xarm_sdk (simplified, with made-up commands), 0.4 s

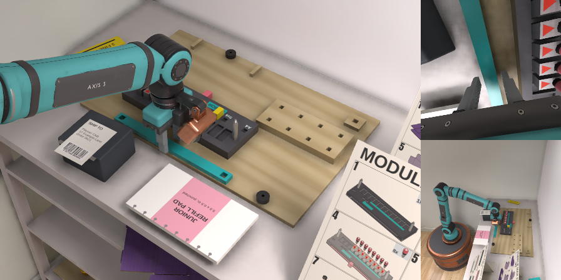R 684 -119 855, 0 0 -100, 100 -8 0, 38. Camera -61 -721 1820, 59 39 -71, 55 -84 -1
arm.set_servo_cartesian([683.5, -119.4, 855.0, -179.8, 0.0, 85.5])
arm.set_gripper_position(297)

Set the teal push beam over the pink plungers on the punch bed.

arm.set_servo_cartesian([683.0, -119.9, 844.3, -179.8, 0.1, 85.5])
